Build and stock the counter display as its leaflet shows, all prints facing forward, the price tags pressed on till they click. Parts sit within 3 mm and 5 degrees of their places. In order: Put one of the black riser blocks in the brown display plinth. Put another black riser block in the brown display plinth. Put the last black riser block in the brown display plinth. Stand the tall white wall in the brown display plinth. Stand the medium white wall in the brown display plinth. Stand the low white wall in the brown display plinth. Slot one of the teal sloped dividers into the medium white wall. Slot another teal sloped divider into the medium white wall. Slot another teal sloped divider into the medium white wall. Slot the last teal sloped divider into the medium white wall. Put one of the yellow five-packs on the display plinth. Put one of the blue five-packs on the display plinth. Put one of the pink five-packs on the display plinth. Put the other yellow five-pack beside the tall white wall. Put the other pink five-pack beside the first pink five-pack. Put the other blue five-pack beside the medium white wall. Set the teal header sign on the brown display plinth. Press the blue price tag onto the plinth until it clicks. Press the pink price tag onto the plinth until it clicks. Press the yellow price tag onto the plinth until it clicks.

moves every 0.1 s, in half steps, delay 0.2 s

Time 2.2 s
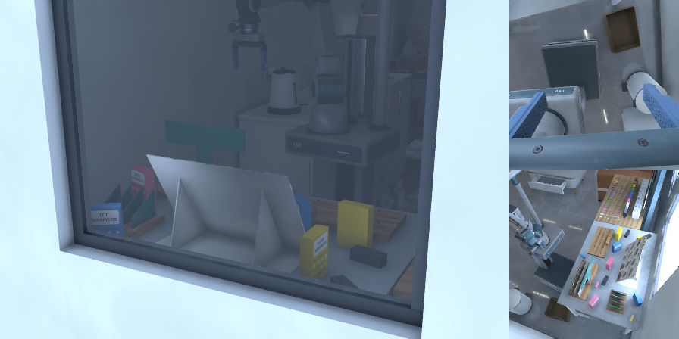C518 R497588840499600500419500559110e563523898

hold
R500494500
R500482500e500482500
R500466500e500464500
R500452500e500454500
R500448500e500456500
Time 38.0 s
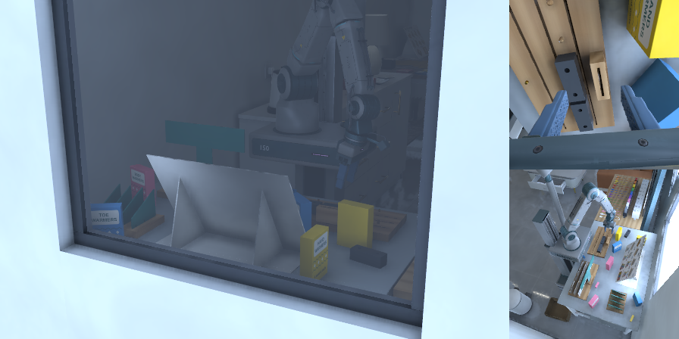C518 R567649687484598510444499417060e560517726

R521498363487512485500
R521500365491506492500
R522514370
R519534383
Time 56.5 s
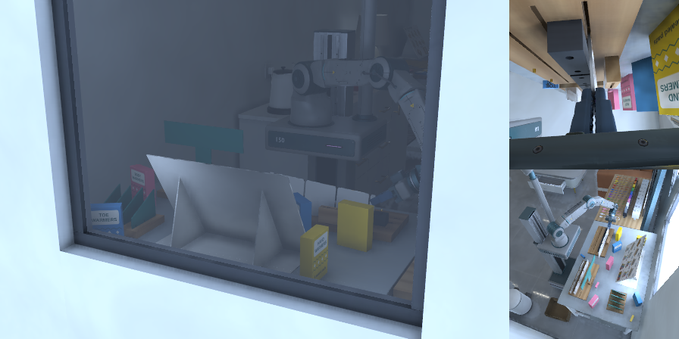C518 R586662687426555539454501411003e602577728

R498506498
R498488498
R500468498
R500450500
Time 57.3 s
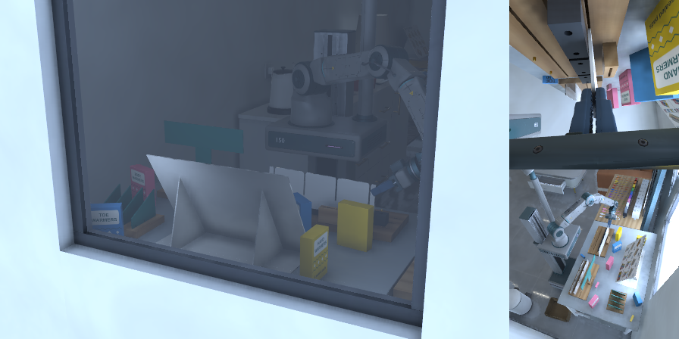C518 R586654687427558537455500411003e601568730

R485498493503502486500
R487500493503502486500
R493500496
hold
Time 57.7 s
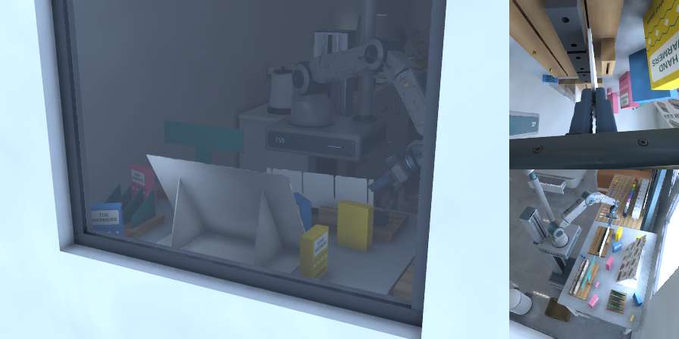C518 R584651685433563539454506411003e598563729

hold
hold
hold
hold
R498498502502500500500
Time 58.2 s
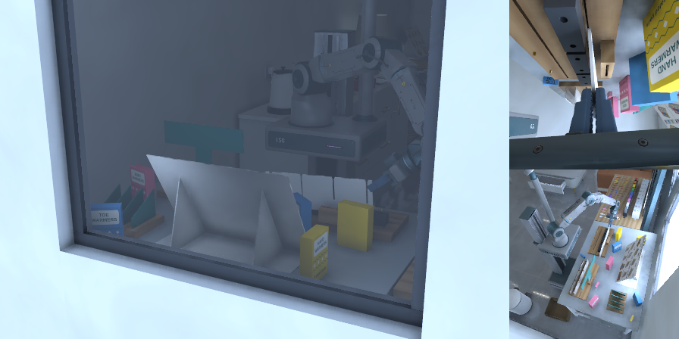C518 R583651685434564539454507411003e596562729

hold
hold
hold
R500490502497502497500
R501484504493502492500
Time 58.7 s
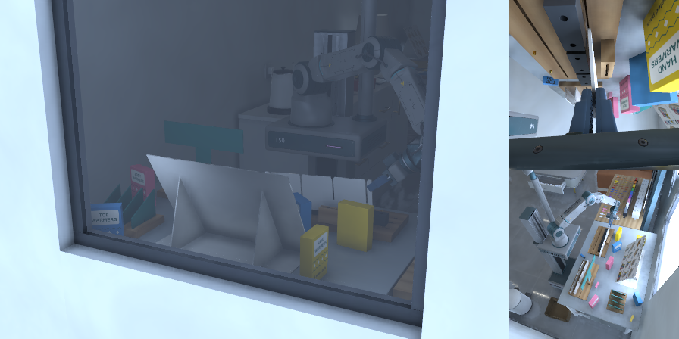C518 R583651685435565539454507411003e596561729

R500492508495502495500
R502510509500502500500
R503518505
R502516502
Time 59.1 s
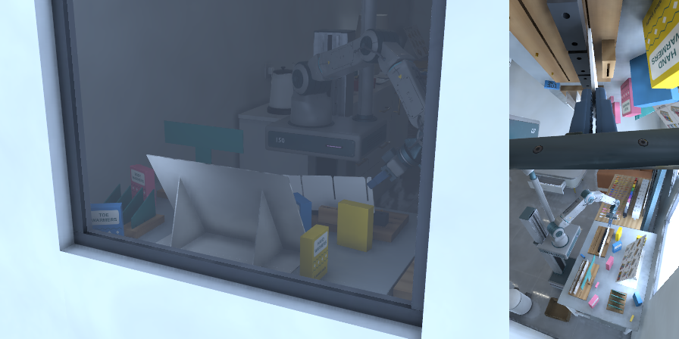C518 R583649686438569537454506412003e595556730

R500510500
R500506498
R500506498498498500500
R500508500496496501500
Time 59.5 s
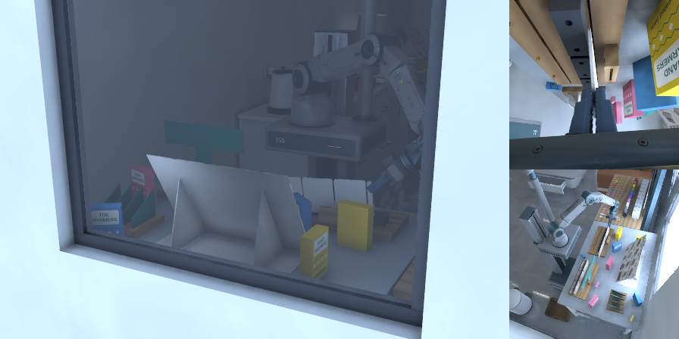C518 R583652687437567538453506412003e596559729

R503512507493498503500
R504516509493500505500
R505522507494502507500
R505526503498502508500
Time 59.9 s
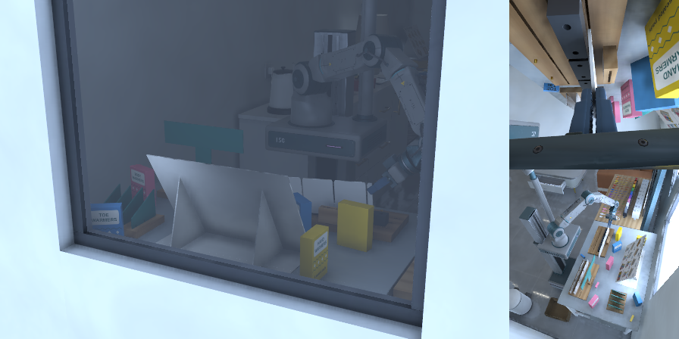C518 R584654687435567536454504411003e597560730

R506526501501500506500
R504526499501500504500
R505524497501500504500
R505520497502500502500
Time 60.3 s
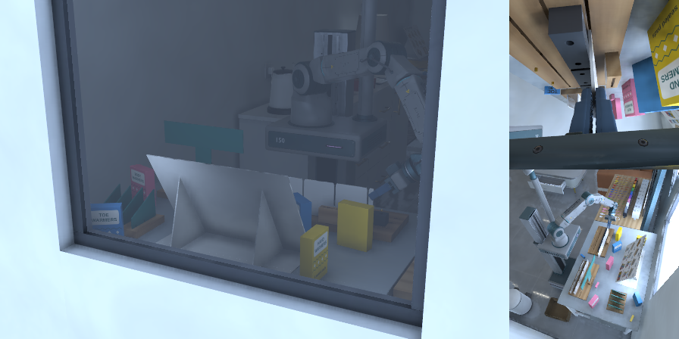C518 R585659688431563536453500411003e600566730

R504512499502500500500
hold
R500502500
hold
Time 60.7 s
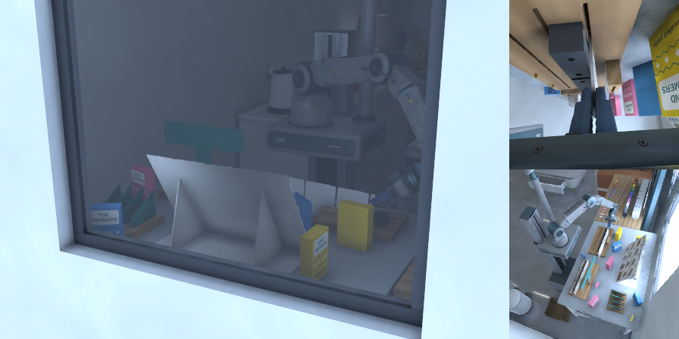C518 R586662687429559537453500412003e601572729

R500498500
R500484500
R500468500
R500454500
R498450500
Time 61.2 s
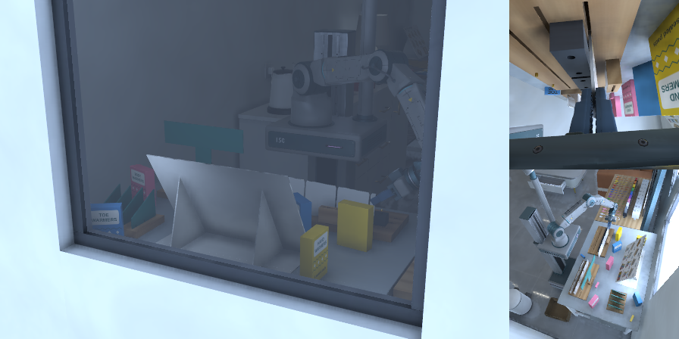C518 R586661687430561537453500411003e601571729

R498450500e503466515
R498454502500500500500
R496468499501500494500
R489486494502500490500
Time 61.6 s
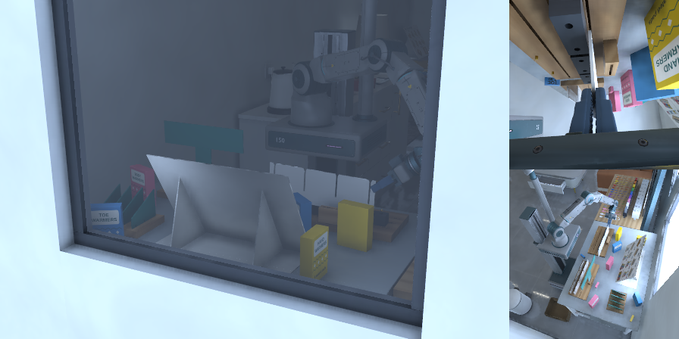C518 R586651687430561537453500412003e601563731

R484498490503500486500
R485500493503500486500
hold
hold
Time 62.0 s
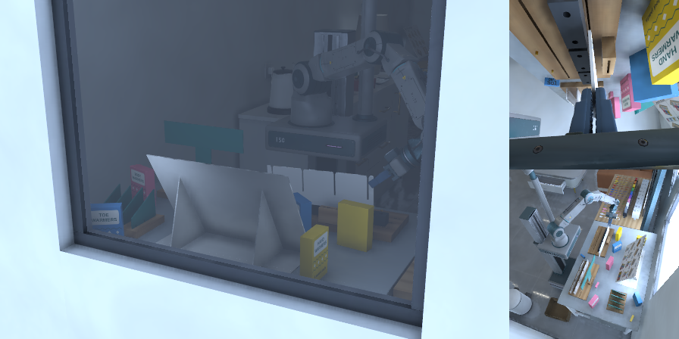C518 R584648686436567537454505411003e597558731

hold
hold
R489500504499502496500
R484504509498502491500
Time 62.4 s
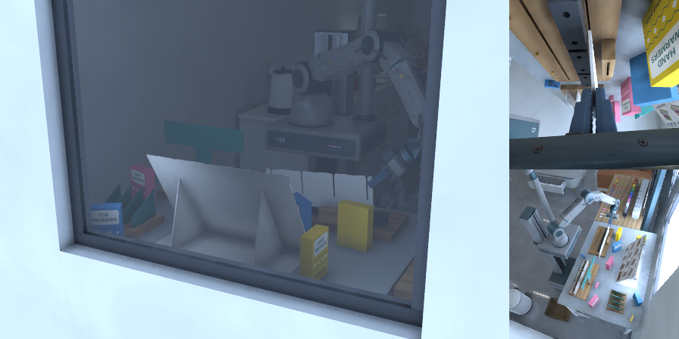C518 R583648685437568537454506412003e595557730

R487510512499502494500
R497518512500502500500
R503518505
R502514502
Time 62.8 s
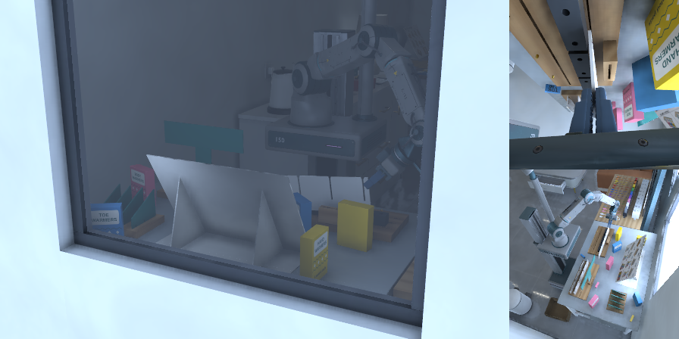C518 R581650687442572537453507412003e593553731

R500510500
R500508498
R500506498497498497500
R500508500496496499500
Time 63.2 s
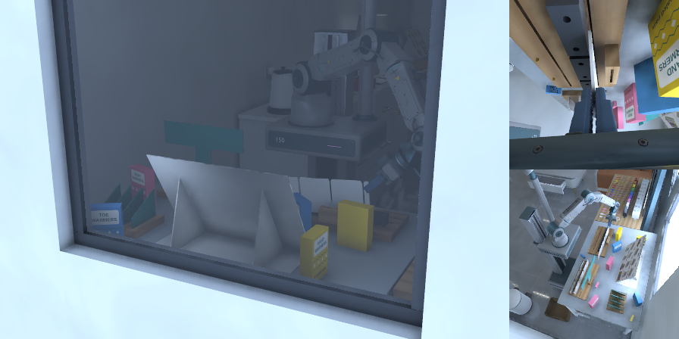C518 R581653688440570538453507412003e594556730

R503512505493498503500
R506516510493500505500
R507520508494502507500
R505526505496502507500
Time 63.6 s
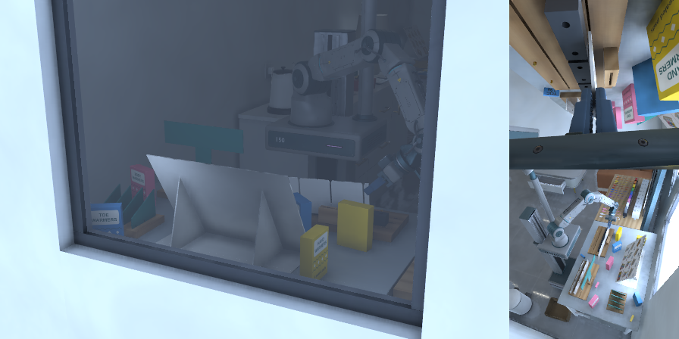C518 R582655688438570535454503411003e595557730

R506526501501500506500
R507524497501500504500
R505522497502500502500
R505520497503500503500
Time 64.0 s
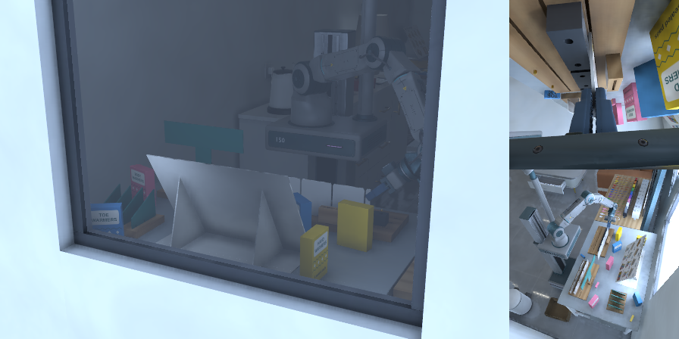C518 R583660689433566535453500412003e599562730

R502512498
hold
hold
R500504500499500496511
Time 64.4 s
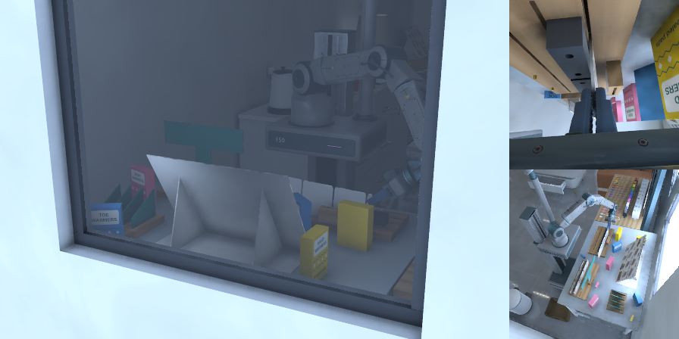C518 R584662688432563536453500412003e600568729

hold
R498500500498500498500
hold
hold
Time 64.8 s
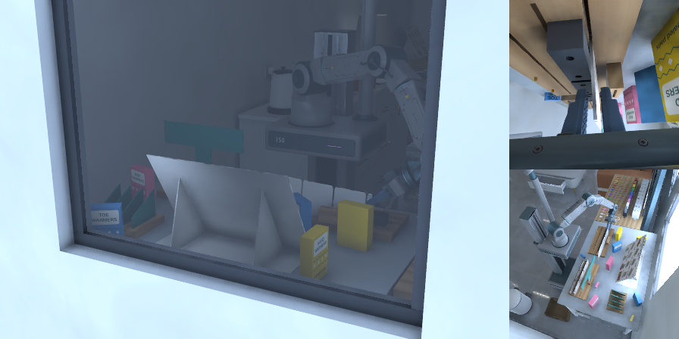C518 R584663688432564536453500412014e600568729

hold
hold
R500476500
R500452502
R494430507
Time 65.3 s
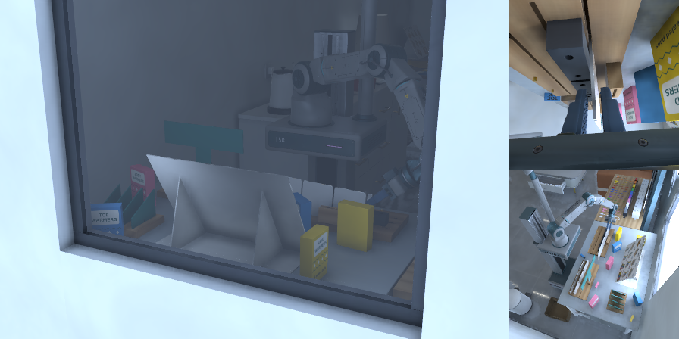C518 R584663688433565536453500412014e600567729

R484422515498504500500
R462430543497524495500
R437448572494544490510
R424466588490558488500
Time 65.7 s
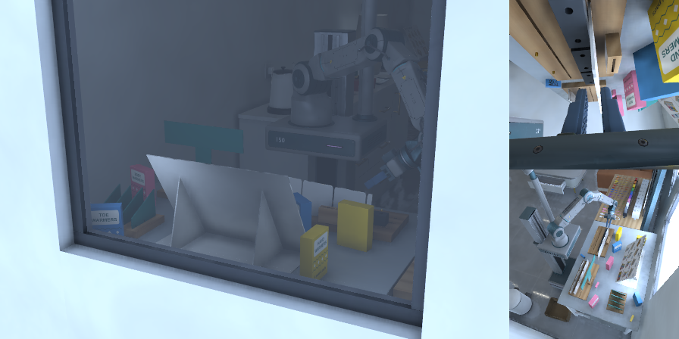C518 R582648691434566537451499413014e598556732

R420480593488566487500e427416523
R422492594486572489500
R425498590484574490500
R427500582481576492500
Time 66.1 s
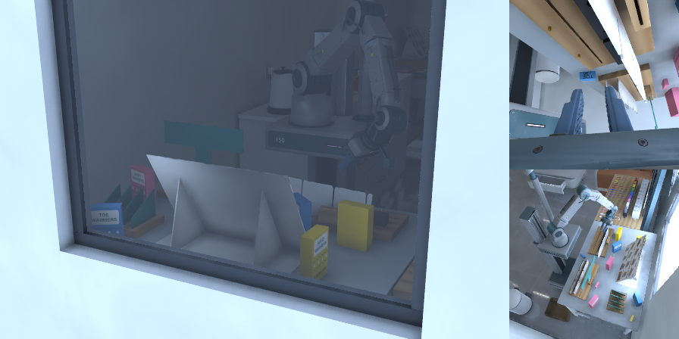C518 R566642709460574554419500441024e584537737

R428500577479576493500
R429500571480576498500
R428500566480576500500
R426500560479576504500
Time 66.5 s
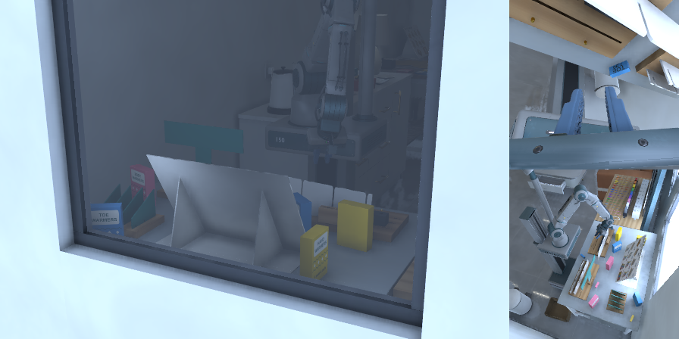C518 R550642727496584555400500493024e567523743

R424500557480574506500
R423500555482574508500e446472541
R419500552483574511500
R416500549484574515500
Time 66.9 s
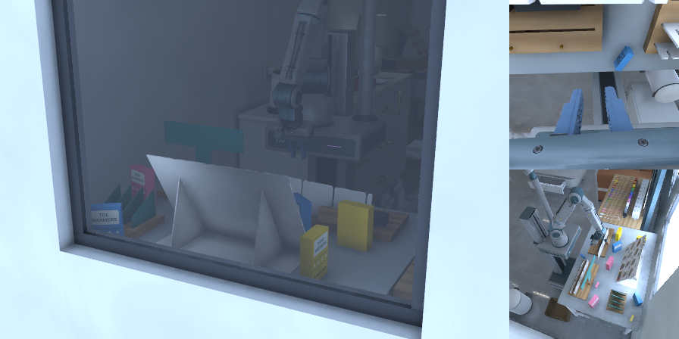C518 R534642740520591537412501547024e552514752

R412500548488574518500
R407500549490574518500
R403500551492574519500
R396502553494574519500
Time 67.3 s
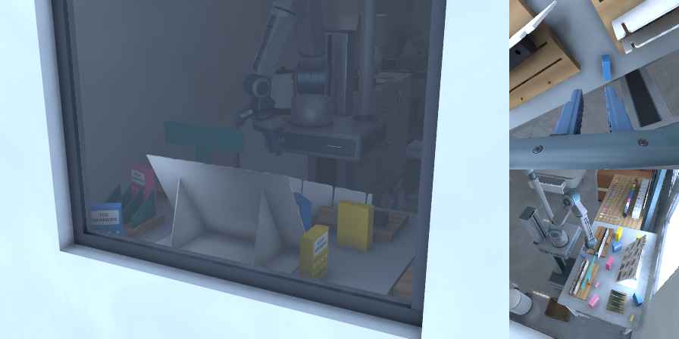C518 R516642750524596513450501586024e541509760

R390504554497572522500
R388512555502572521500
R388522555504568521500
R394542555504562519500e430540473
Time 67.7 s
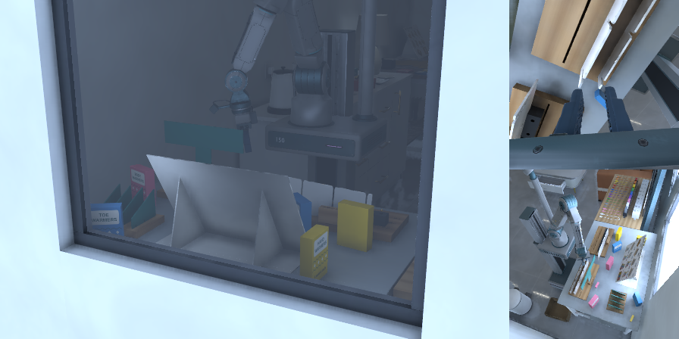C518 R493643762513599499502501600024e531508766

R408558548505554515500e421552469
R438566532504536509500
R468562516503518505500
R490540506
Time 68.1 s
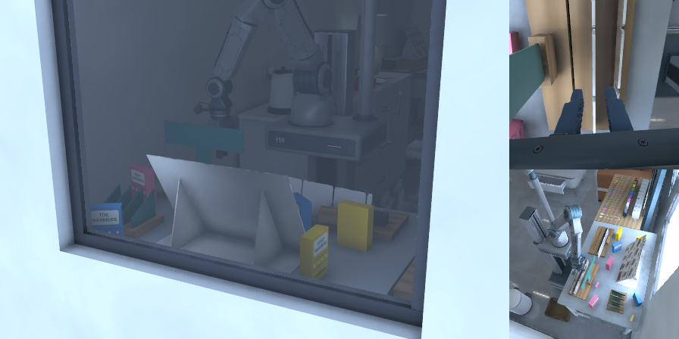C518 R472653773501600499544501590024e516516761

hold
R500500498500500502500
hold
R500500500
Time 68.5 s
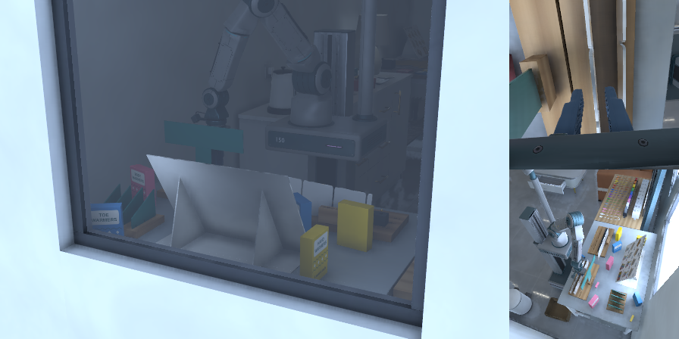C518 R470660774499600500548500588024e507522760

R500504500
R502524500
R502546498
R500548498
